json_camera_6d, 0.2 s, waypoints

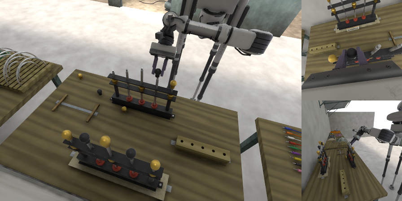R 32 -125 665, -24 96 11, -96 -26 14, 29. Base. Camera 1556, 5 -62 -78
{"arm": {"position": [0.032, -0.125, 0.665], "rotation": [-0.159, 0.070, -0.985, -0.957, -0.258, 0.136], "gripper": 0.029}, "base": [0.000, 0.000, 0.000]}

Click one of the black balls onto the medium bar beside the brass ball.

{"arm": {"position": [0.032, -0.125, 0.660], "rotation": [-0.160, 0.073, -0.984, -0.956, -0.259, 0.136], "gripper": 0.000}, "base": [0.000, 0.000, 0.000]}
